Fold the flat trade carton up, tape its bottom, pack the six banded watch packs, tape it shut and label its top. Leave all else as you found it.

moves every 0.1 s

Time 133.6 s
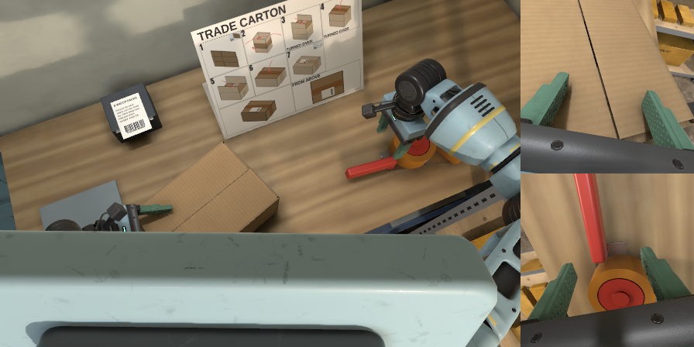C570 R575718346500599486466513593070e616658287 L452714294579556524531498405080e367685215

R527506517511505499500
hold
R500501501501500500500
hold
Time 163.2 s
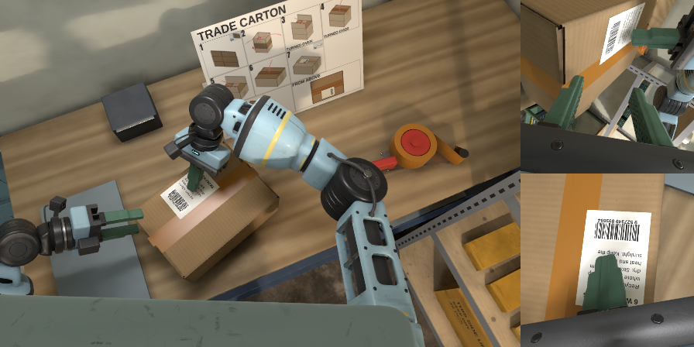C570 R458710314471582451415500552000e540674302 L433702293584547528538413533050e362695208

R491512492 L472483475
R497503498 L484489486
R496493497
R485492488
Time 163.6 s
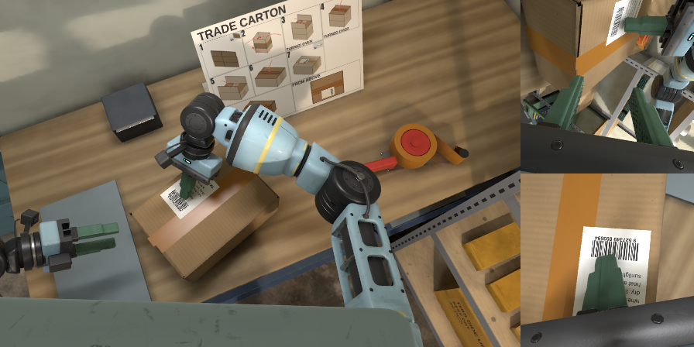C570 R455711311471582451415501552000e538675301 L426698287584547528538413533050e357692201

R475496479 L499500500
R480506482
R491512492
R498510499 L501500501
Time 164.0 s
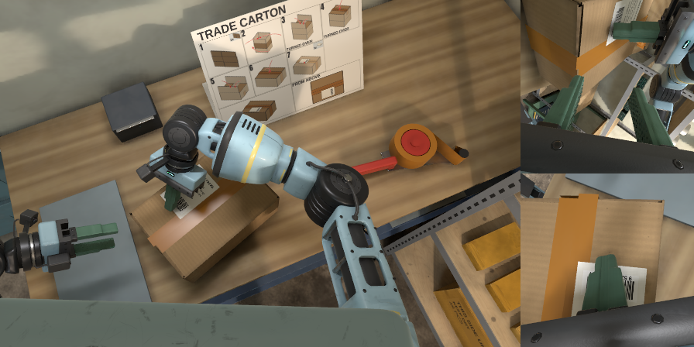C570 R447712305471582451415500552000e533677300 L425698286584547528538413533050e357692201

R500505500
hold
hold
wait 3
L499499501
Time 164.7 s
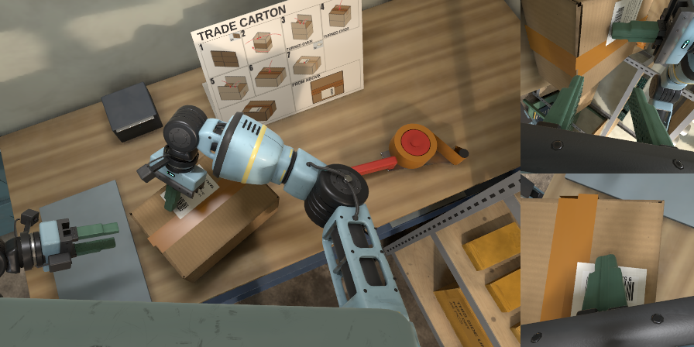C570 R447713305470582451415500552000e533677300 L426698287584547528538413533050e357692201

hold
hold
hold
R508486506 L495487497500500500520
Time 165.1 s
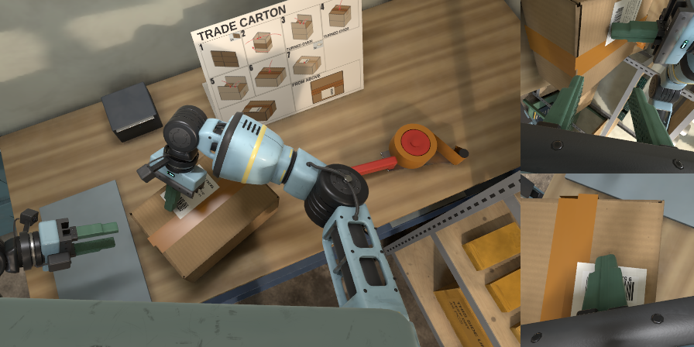C570 R447712305471582451415501552000e533677300 L425697286584547527538413533053e357692201

R518469514501500500540e514482507 L491473493
R531467522501500500540e523479508 L489467490
R543481526500500500540e529487504 L491471490
R550490530499500500540e532493501 L494483494
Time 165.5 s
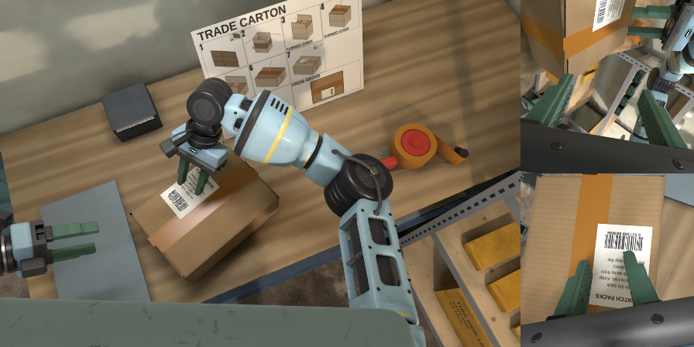C570 R462701315470583452415500552042e542671303 L421684283584547528538413533070e353686199

R553492533499500500535e532492500
R553495533
R553492533
R553492532
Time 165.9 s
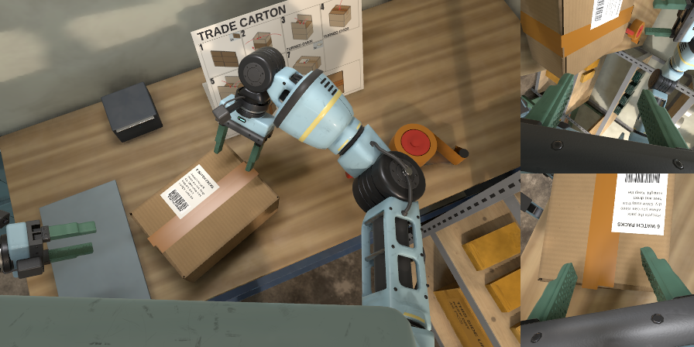C570 R486698329470582451415500552070e555667303 L421684283584547528538413533070e353686199

R553494532e519486499
R554494532e516480500
R550494530e510481501
R530496518
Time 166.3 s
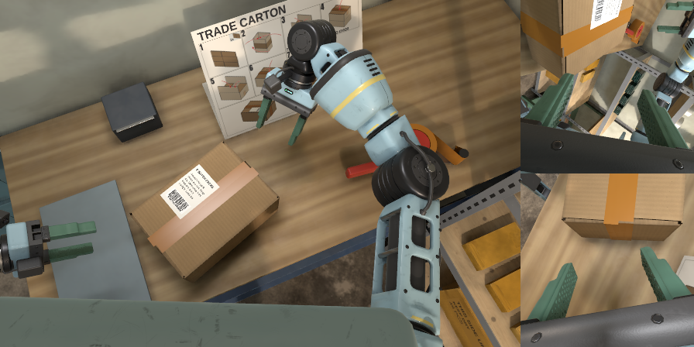C570 R508695343470582451415500553070e562660302 L421684283584547528538413533070e353686199

R510500506
hold
hold
hold
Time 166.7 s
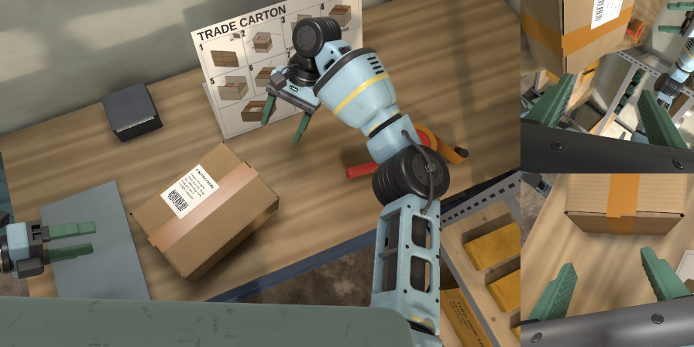C570 R508695343470582452415500552070e562659303 L421684283584547528538413533070e353686199

hold
hold
L501500500
hold
hold
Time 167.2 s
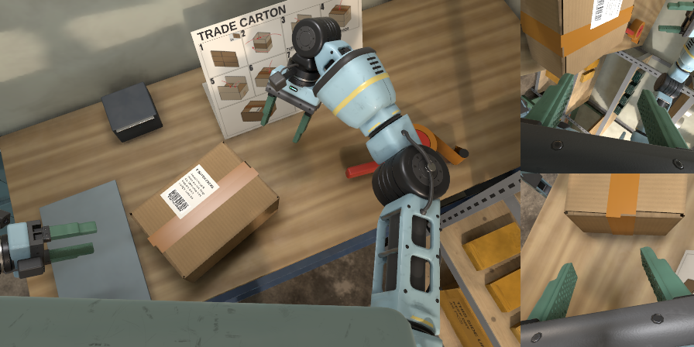C570 R508695343470582452415500552070e562659303 L421684283584547528538413533070e353686199

hold
hold
hold
hold
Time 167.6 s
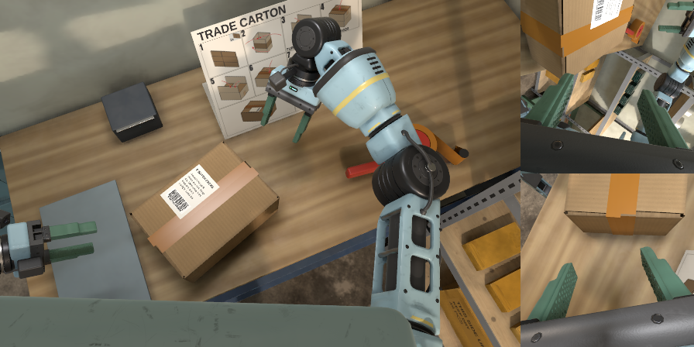C570 R508695343470582452415500552070e562659303 L421684283584547528538413533070e353686199

hold
hold
hold
hold
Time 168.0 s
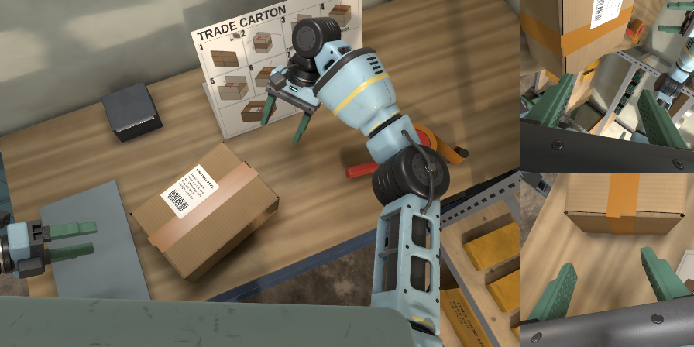C570 R508695343470582452415500552070e562659303 L421684283584547528538413533070e353686199

done
